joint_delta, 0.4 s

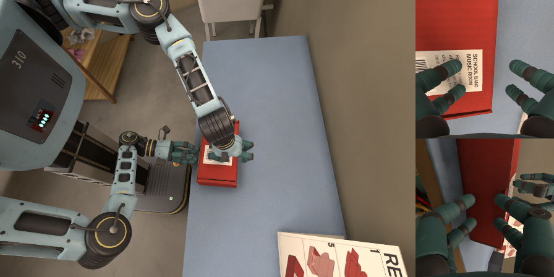R joints 50 15 -118 104 -24 -101 116, 404 -18 47, 94 -3 -34, 34 -1 94, 24, tips 19 -20 131, 19 20 131, -19 20 131, -19 -20 131. L joints 83 2 -106 63 82 -67 -116, 543 -24 79, 17 0 -98, 98 -3 17, 54, tips 19 36 119, 19 -34 119, -19 -33 119, -19 36 119. Torso joints 792. Base. Camera 547 -218 682, -14 38 -91, 99 8 -12

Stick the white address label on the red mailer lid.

R501500501501501501499499t500500500i500499500m500500500r500500500 L507535488601470502573508t500500500i500490502m500493501r500500500 B500500500
